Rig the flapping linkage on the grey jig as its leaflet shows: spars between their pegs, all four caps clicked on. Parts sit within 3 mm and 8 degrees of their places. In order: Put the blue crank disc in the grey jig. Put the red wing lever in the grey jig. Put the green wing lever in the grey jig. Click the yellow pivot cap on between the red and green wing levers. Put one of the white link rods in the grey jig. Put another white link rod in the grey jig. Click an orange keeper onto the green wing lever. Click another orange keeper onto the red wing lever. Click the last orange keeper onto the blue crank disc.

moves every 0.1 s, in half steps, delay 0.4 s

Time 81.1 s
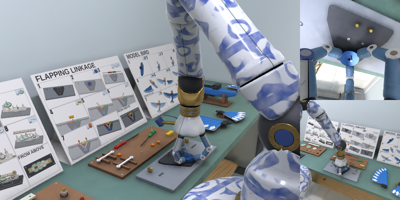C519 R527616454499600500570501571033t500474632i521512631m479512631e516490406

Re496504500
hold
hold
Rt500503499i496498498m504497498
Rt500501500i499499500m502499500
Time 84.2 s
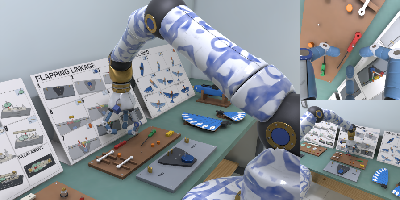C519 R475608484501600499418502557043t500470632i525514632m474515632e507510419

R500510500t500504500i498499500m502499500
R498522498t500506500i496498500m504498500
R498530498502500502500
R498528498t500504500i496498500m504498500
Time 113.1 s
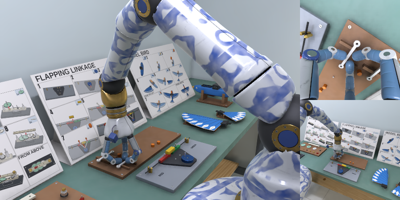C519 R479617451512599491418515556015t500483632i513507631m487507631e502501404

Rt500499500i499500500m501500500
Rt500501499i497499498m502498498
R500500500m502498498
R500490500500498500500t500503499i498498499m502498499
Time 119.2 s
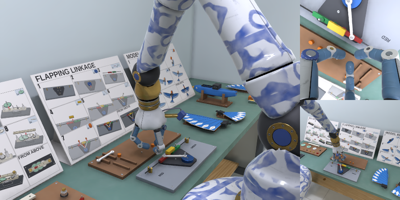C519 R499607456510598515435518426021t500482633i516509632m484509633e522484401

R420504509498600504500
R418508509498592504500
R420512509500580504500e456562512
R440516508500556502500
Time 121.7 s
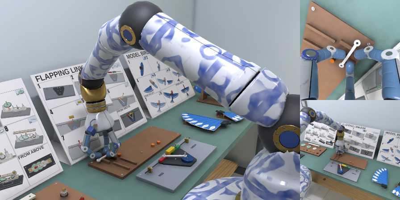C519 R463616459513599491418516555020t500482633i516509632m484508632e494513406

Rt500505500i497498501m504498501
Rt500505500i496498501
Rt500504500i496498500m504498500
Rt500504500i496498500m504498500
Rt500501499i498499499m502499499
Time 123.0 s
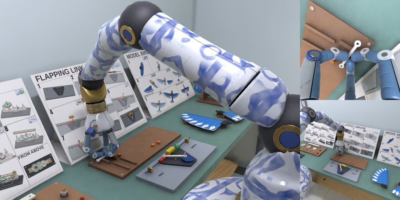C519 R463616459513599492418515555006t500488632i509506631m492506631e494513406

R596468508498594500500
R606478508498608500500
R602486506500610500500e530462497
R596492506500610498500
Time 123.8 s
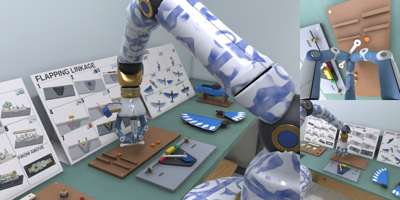C519 R487606461501599485489515598004t500488633i508505631m493505631e505499405

R602510506500590498500e518494511
R578516505500564498500
R548520502500536498500
R520514499500514498500
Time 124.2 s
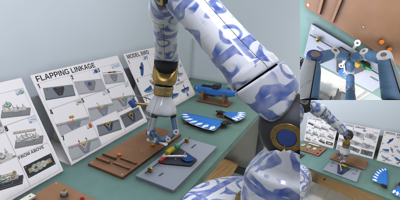C519 R506605462488599488563517576004t500488633i508505631m493505631e511493406

hold
R500500500
hold
hold
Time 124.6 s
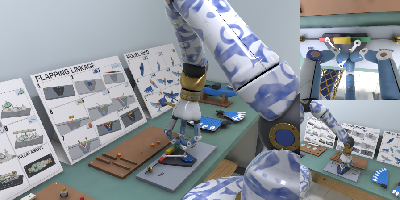C519 R523608463484599494591517537004t500488633i508505631m493505631e514493409

hold
R498500498
hold
hold
hold
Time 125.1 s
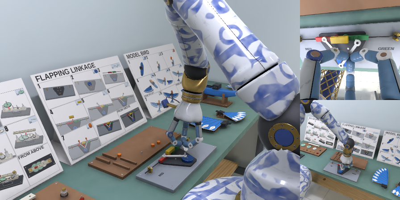C519 R523609463485599494592516536004t500488633i508505631m493505631e514493409

R500500500498498510500
R498502500499498520500
R500504500497498524500
R500506500497498522500
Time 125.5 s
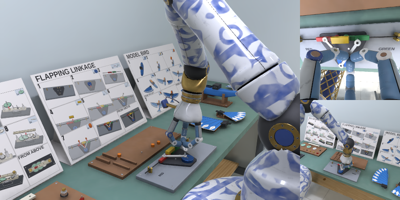C519 R523609463485599494592516536004t500488633i508505631m493505631e514493409

R500504500499498514500
R500500500500500506500
R500498500
hold
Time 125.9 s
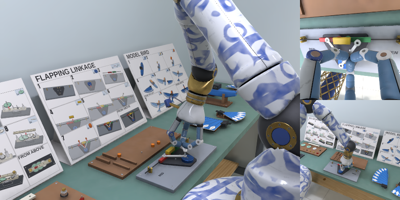C519 R522610463473596492589528537004t500488633i508505631m493505631e519493412

hold
hold
R500502500
R502504500500500502500
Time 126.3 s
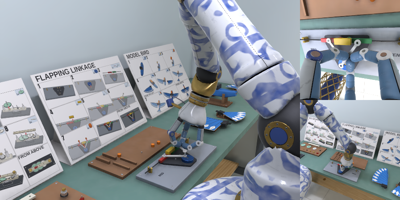C519 R522610463468595492587532537004t500488633i508505631m493505631e522493415

R502506500
R500508500
hold
hold
hold
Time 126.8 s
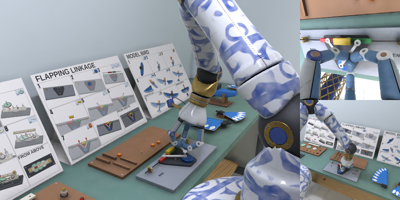C519 R523610463468594492587533537004t500488633i508505631m493505631e522493415

R500504500
R500508500500500502500
R500508500
R500508498
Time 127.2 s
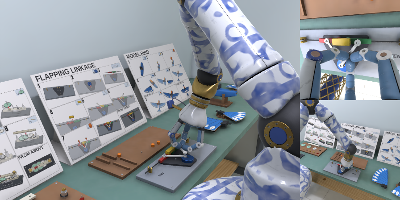C519 R522611463468594492587533537004t500488633i508505630m493505631e522494416

hold
hold
hold
Ri500500501m500499500
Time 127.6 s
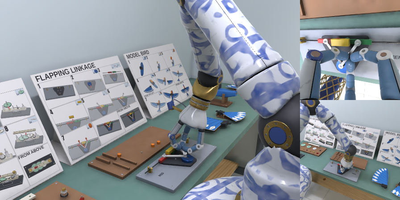C519 R522613463467594492586534537004t500488633i508505630m493505631e522494417

Rt500499499i503502501m497501501
Rt500495499i507504502m493503501
Rt500494500i508504502m492503502
Ri507504502m494503501
Ri503502501
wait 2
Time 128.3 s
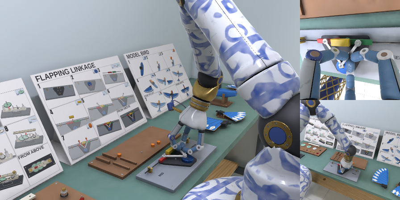C519 R522613463467594492586534537008t500487632i510506630m490506631e522495417

R498492504
R492478510500502496500
R477474531502510488500
R452478562505524474500
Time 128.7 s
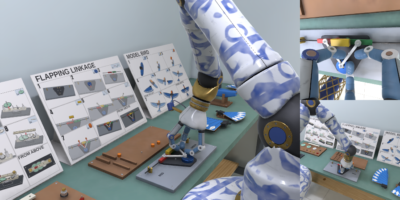C519 R522613463467594492586534537020t500482633i516509632m484509632e522495417

R435492584505532464500e409554477
R425504593505536460500e400584490
R437520576503530466500
R460530548503518478500
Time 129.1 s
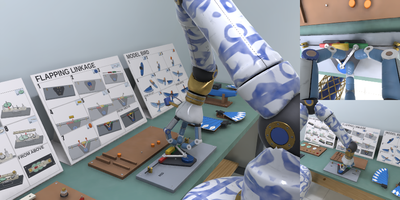C519 R519609467472596494590528533020t500482633i516509632m484509632e520494415

R483526521504508490500
R496514506
hold
R500500500
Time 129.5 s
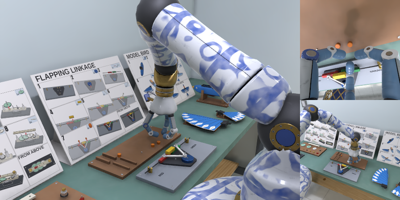C519 R507611484497600498599504512020t500482633i516509632m484509632e503508413

hold
R498504500
R498514500
R498520500
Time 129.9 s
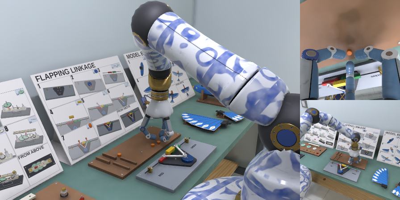C519 R506614485499600500599501510020t500482633i516509632m484509632e500513414

R500518498
R500512498
hold
hold
hold
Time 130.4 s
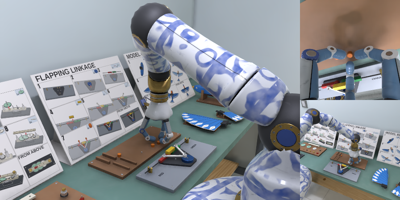C519 R505616486499600500599501510020t500482633i516509632m484509632e500514415

Rt500506500i496497500m504497500
hold
Rt500505500i496497500m504498500
Rt500504500i496497500m504498500
Rt500504500i496498500m504498500
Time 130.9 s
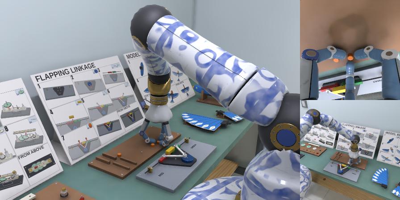C519 R505618485499600500599501510020t500482633i516509632m484509632e499515415

Rt500500499i499500499m501500499
Rt500501498i496498497m503498497
Ri496498496
R500498500
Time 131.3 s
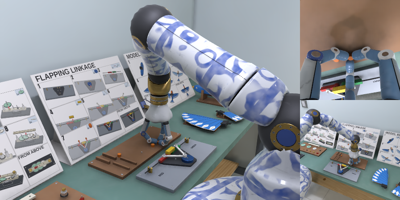C519 R505618485499600500599501510009t500489633i512506633m489506633e500515415

R500490500i497498498
R502478500500502500500
R504468496500504500500i498499499
R515460481500510500500
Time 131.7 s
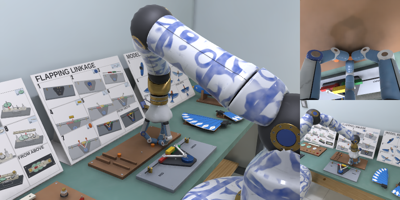C519 R505618485499600500599501510008t500489632i511506632m489506632e500515415

R537448461500516500500
R552454442500520500500
R558476434498518500500
R548502444498514498500e505476476
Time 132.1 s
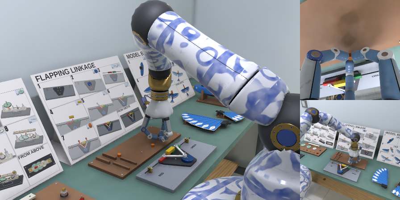C519 R506613485499600500600501508008t500489632i511506632m489506632e500513414

R531518467498508498500
R515520485498504498500
R506512494
hold
